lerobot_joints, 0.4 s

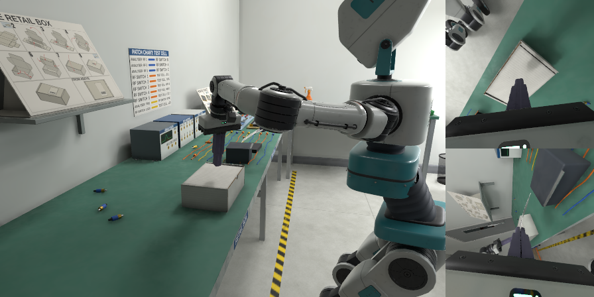R joints 40 50 -32 99 -67 53 -123, 545 -114 172, 34 90 -29, -38 -15 -91, 0. L joints 109 63 -100 100 -80 82 10, 500 309 141, 19 -14 -97, 45 89 -4, 0. Torso joints 288. Base. Camera -84 1130 461, 54 -80 -26, -83 -56 -1
{"right_j1.pos": 40.2, "right_j2.pos": 49.6, "right_j3.pos": -32.4, "right_j4.pos": 99.1, "right_j5.pos": -67.2, "right_j6.pos": 52.7, "right_j7.pos": -123.2, "right_grip.pos": 0, "left_j1.pos": 109.2, "left_j2.pos": 63.1, "left_j3.pos": -100.3, "left_j4.pos": 100.3, "left_j5.pos": -80.3, "left_j6.pos": 81.6, "left_j7.pos": 10.4, "left_grip.pos": 0, "t1.pos": 288.0, "forward.pos": 0.0, "left.pos": 0.0, "turn_left.pos": 0.0}

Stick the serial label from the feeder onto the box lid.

{"right_j1.pos": 44.9, "right_j2.pos": 42.6, "right_j3.pos": -42.8, "right_j4.pos": 106.9, "right_j5.pos": -84.8, "right_j6.pos": 41.9, "right_j7.pos": -105.5, "right_grip.pos": 0, "left_j1.pos": 105.6, "left_j2.pos": 65.1, "left_j3.pos": -97.3, "left_j4.pos": 92.5, "left_j5.pos": -79.2, "left_j6.pos": 76.4, "left_j7.pos": -29.6, "left_grip.pos": 0, "t1.pos": 288.5, "forward.pos": -0.1, "left.pos": -0.1, "turn_left.pos": 0.0}
